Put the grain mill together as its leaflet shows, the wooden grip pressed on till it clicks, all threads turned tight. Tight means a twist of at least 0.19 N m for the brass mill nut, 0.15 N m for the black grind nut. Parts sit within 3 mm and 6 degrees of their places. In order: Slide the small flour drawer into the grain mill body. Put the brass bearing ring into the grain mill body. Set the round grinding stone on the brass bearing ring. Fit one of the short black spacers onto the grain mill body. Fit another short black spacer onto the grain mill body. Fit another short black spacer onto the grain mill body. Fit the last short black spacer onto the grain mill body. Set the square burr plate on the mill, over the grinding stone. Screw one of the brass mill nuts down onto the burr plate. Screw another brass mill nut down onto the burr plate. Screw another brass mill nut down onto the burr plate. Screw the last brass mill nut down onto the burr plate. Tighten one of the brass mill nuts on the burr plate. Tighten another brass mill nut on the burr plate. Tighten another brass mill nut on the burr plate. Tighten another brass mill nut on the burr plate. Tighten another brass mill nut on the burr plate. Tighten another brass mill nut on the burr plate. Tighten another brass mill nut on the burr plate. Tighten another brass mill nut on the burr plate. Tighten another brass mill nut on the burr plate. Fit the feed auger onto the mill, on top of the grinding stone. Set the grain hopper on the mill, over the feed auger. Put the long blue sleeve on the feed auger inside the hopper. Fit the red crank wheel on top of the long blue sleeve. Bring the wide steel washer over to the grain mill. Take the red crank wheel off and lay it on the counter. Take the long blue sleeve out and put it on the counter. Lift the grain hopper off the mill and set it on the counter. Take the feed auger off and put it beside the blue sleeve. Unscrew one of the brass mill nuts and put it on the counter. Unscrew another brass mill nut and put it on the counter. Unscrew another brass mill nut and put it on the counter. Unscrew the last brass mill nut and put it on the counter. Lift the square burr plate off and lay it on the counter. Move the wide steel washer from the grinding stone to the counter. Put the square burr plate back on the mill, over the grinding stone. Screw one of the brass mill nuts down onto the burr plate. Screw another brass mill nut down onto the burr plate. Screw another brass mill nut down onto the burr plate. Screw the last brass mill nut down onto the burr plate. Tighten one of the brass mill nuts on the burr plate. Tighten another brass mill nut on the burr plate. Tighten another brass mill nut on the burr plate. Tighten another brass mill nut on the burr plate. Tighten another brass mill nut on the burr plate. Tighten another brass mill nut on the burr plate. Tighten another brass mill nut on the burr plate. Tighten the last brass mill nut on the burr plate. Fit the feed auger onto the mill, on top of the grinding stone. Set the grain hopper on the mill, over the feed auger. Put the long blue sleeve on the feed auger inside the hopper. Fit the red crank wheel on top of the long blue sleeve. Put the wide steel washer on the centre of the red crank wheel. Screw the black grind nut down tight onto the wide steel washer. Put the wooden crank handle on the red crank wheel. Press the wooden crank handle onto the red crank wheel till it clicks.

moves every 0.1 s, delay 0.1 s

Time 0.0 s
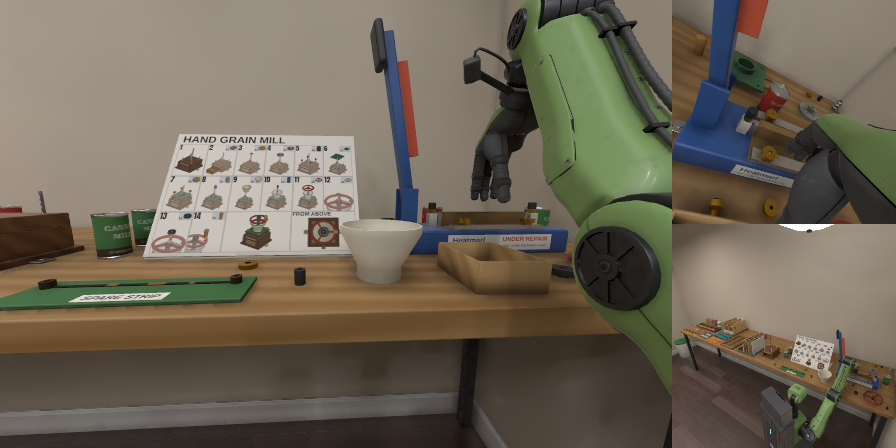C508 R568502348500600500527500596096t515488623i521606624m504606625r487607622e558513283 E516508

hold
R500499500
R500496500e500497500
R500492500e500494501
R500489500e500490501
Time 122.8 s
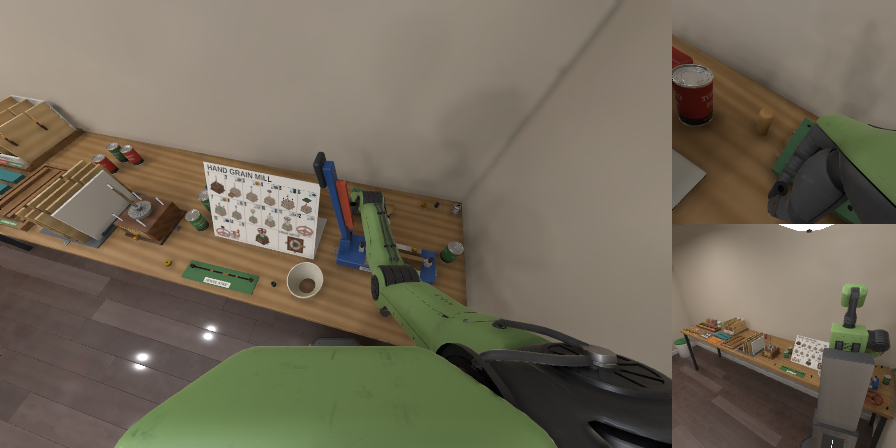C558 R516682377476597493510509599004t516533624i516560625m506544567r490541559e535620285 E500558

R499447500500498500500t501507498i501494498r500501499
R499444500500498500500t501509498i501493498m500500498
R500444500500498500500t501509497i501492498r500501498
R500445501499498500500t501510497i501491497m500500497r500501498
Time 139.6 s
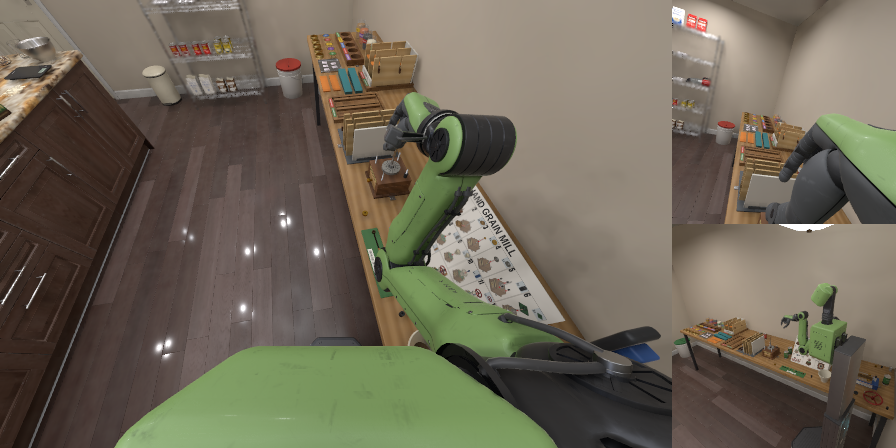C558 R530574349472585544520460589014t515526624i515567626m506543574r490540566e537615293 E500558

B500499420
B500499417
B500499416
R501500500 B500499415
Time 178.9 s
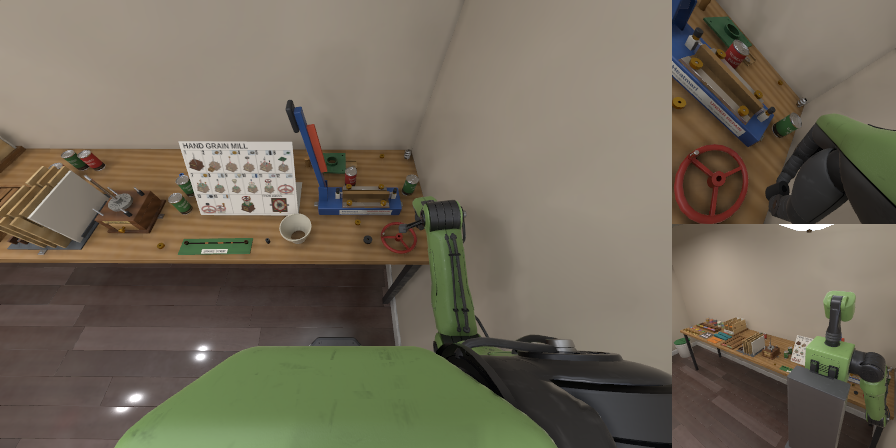C558 R569650344525597500500500600003t515534624i516559625m507545563r490543555e566632254 E500558

hold
B500500501
B500500508
B500500522
R499500501 B500500539
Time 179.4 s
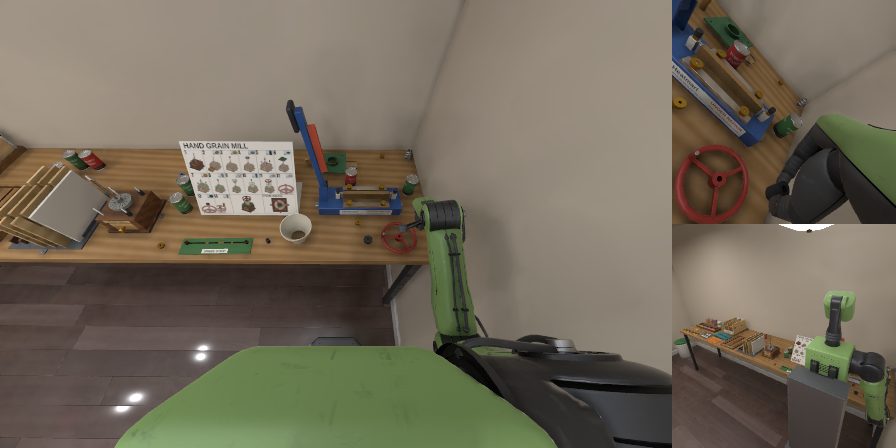C558 R569650344525597500500500600003t515534624i516559625m507545563r490543555e566632254 E500558

B500500553
R498500501 B500500564
B500500571
B500500573
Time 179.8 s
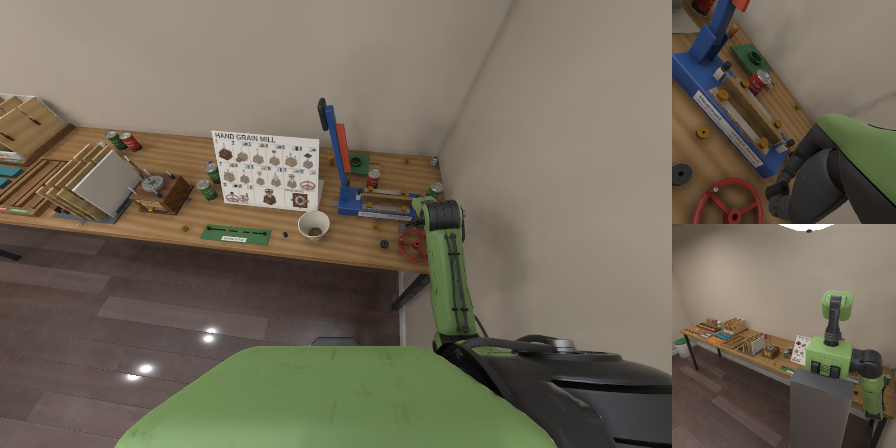C558 R568650344525597500500500600003t515534624i516559625m507545563r490543555e565632255 E500558

R500500500 B500500572
B500500568
B500500560
B500500548
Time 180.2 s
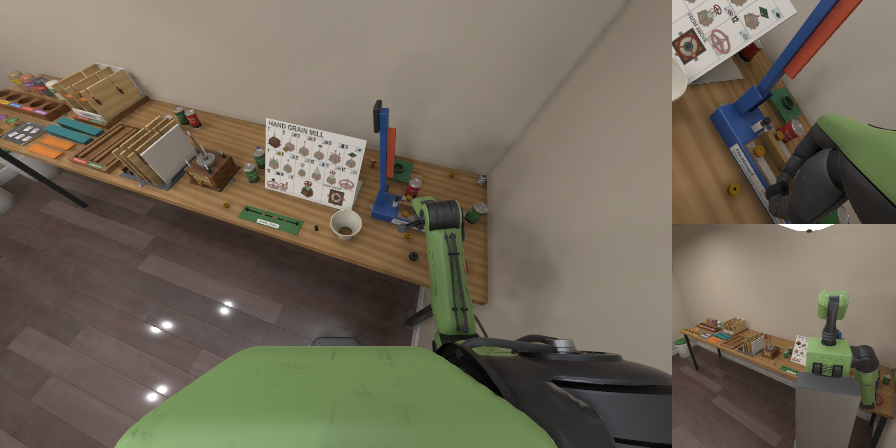C558 R568650344525597500500500600003t515534624i516559625m507545563r490543555e566632254 E500558

Rt503510497 B499500533
B499500517
R501499499 B502500508
R501500498 B508500509
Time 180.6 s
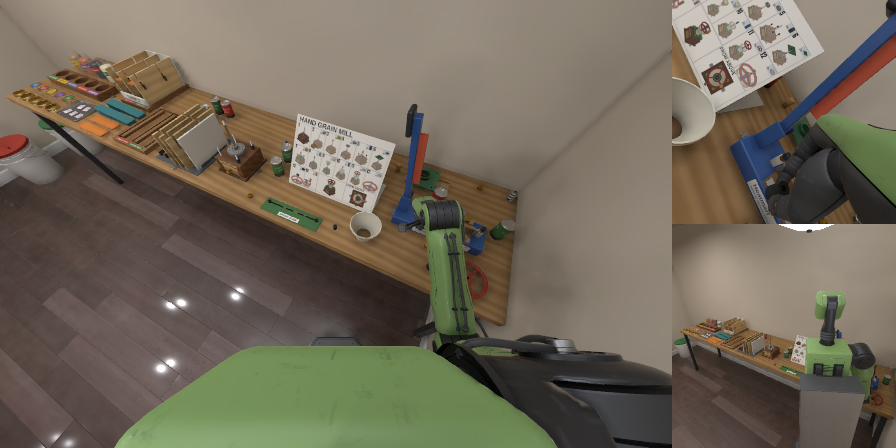C558 R569650344525597499500501600003t516534624i516559625m507545563r490543555e566632254 E500558

B515500518
R499501503 B523501529
B530501539
B537502546
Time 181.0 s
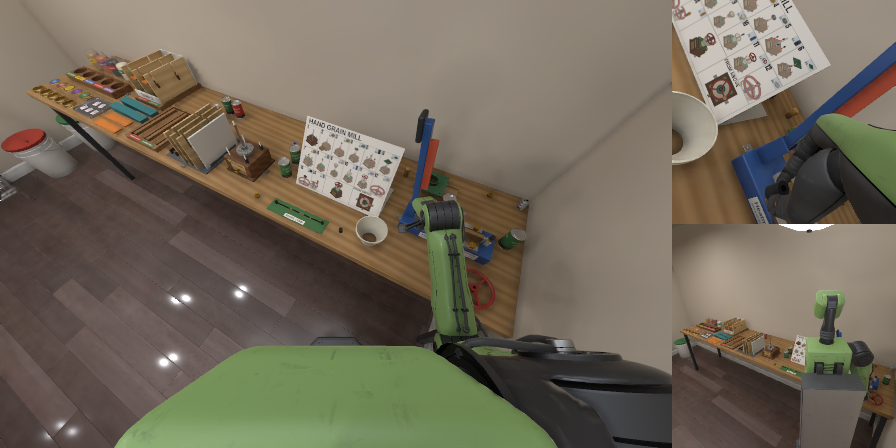C558 R568650345525597500500500600003t516534624i516559625m507545563r490543555e566632255 E500558

R499501502 B543502554
B549503562
B553503568
R498500502 B558504574
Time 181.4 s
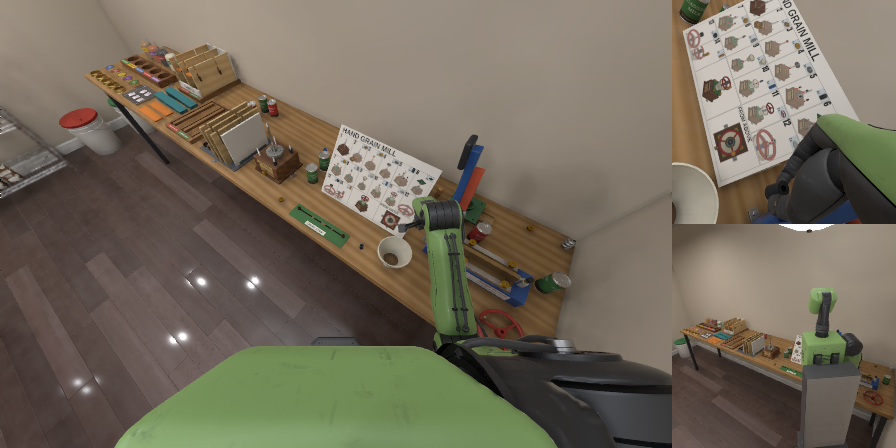C558 R568650345525597500500500600003t516534624i516559625m507545563r490543555e566632254 E500558

B561504578
B563505581
B564505582
B564505583
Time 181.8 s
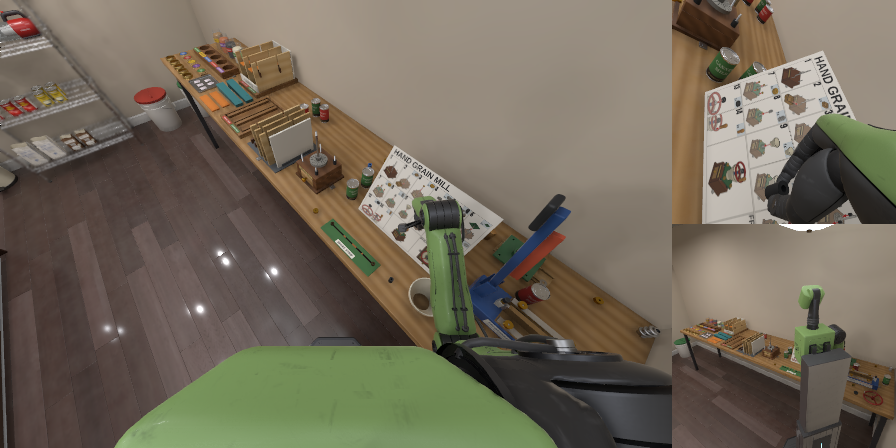C558 R568650344525597500500500600003t516534624i516559625m507545563r490543555e565632254 E500558

B564505581
B562505580
B560505577
B556504572
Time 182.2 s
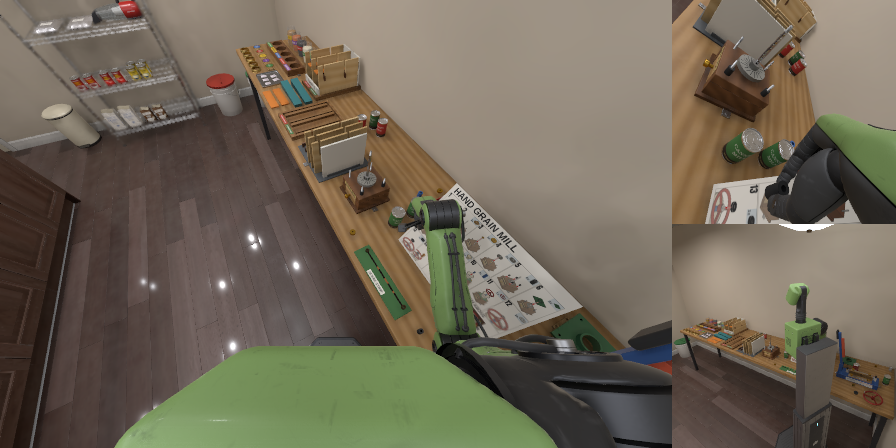C558 R568650344525597500500501600003t516534624i516559625m507545563r490543555e565632254 E500558

B552504566
B547503560
B542503553
B535502544
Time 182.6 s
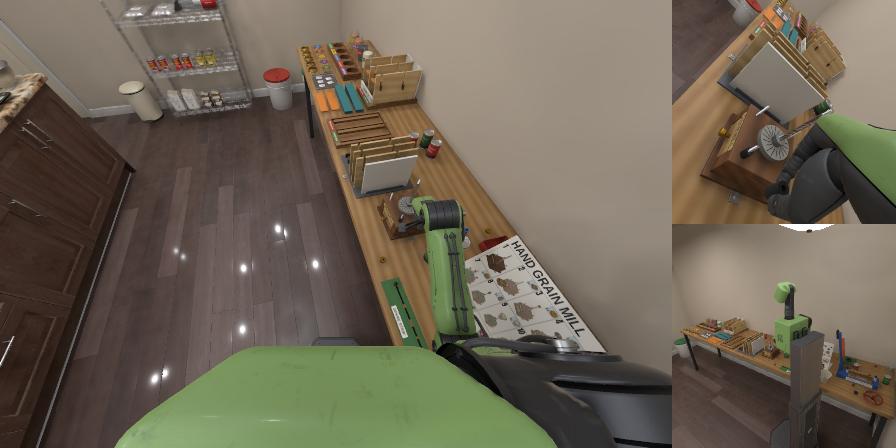C558 R568650344525597499500501600003t516534624i516559625m507545563r490543555e566632253 E500558

R500499498t500510497 B528502536
R500499498501500500500 B521502526
R500499497 B513501516
R501499497 B506501506
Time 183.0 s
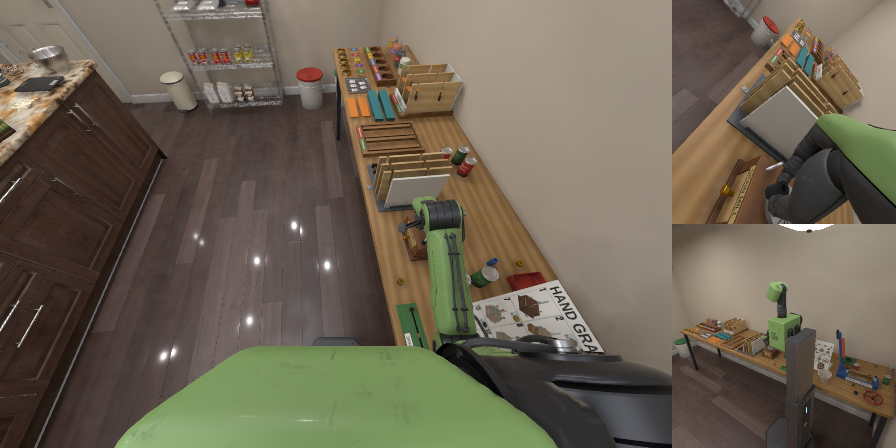C558 R569650344525597500500500600003t515534624i516559625m507545563r490543555e566632253 E500558

hold
hold
hold
hold
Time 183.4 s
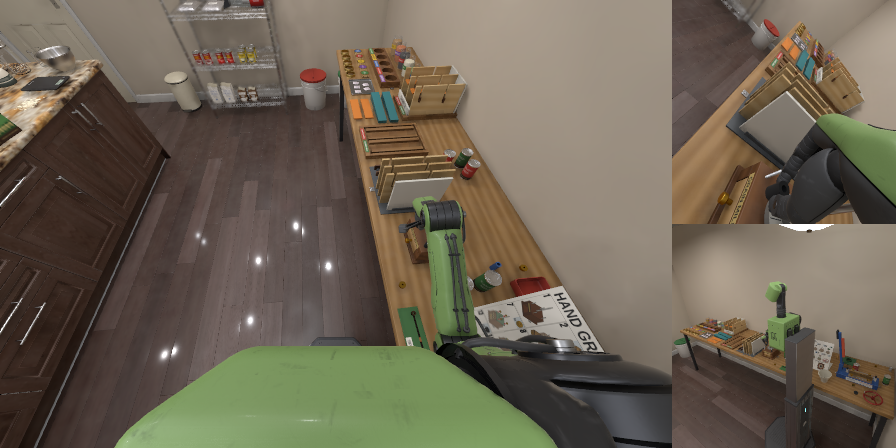C558 R569650344525597500500500600003t515534624i516559625m507545563r490543555e566632254 E500558

hold
hold
hold
hold
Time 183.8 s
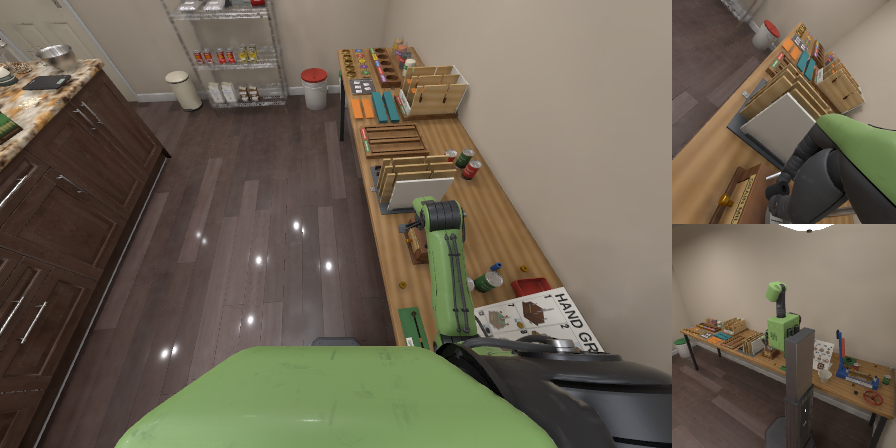C558 R569650344525597500500500600003t515534624i516559625m507545563r490543555e566632253 E500558

R506503511500502500500 B500500500
R512507523500504501500
R518509533500506501500
R520510536500506501500
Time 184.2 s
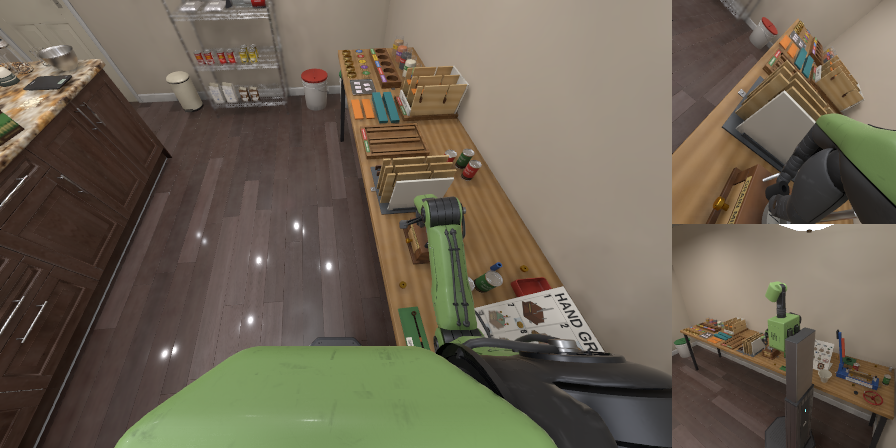C558 R571652349525597499503500600003t515534624i516559625m507545563r490543555e567631258 E500558

R521509534501506501500
R519510529501505501500t502510497
R513514518
R506516508
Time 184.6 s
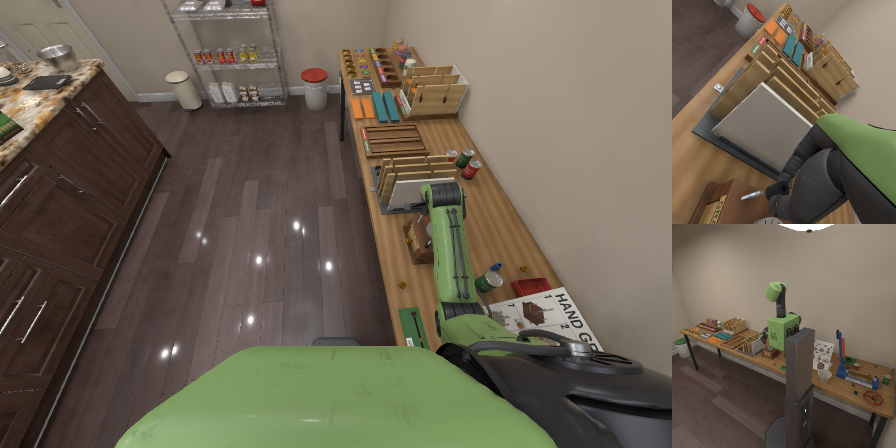C558 R580657364523597497512500599003t515534624i516559625m507545563r490543555e569626270 E500558

R501511502
R500504500
hold
hold
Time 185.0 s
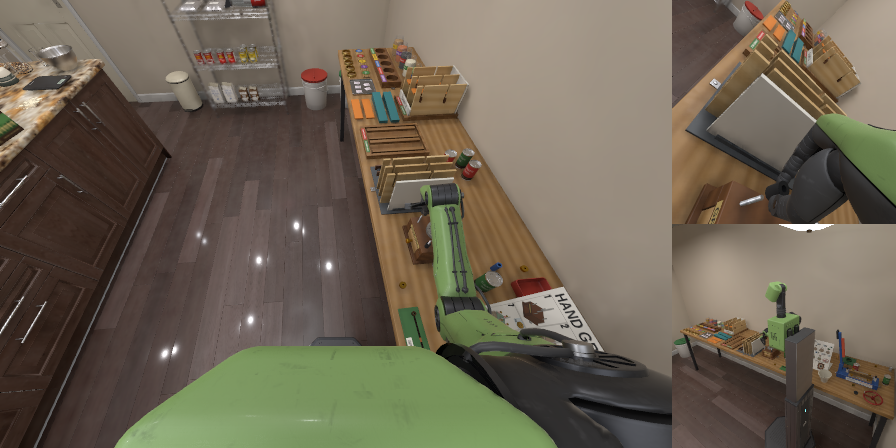C558 R580661365522597498512500599003t515534624i516559625m507545563r490543555e568626270 E500558

R500504500500500500500
R500509499
R500511499
R500509500500499500500
